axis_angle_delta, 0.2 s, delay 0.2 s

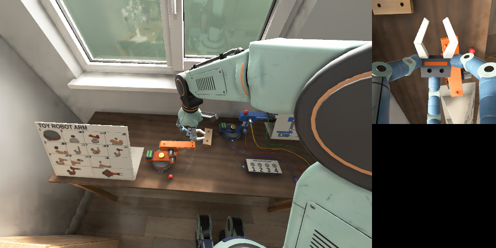R 399 220 242, 3 -1 -100, -77 64 -3, 36, tips 0 -28 147, 27 18 147, -15 10 145. Base. Camera 52 215 724, 62 4 -78, 6 -100 0

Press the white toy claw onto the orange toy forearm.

position: -2.8 0.3 -1.5; rotation: -0.03 0.02 1.00 13.0; gripper: 2.1; thumb: 0.0 2.1 -0.9; index: -2.0 -2.2 -1.1; middle: 0.9 -0.6 -0.4
base: 0.0 0.0 0.0
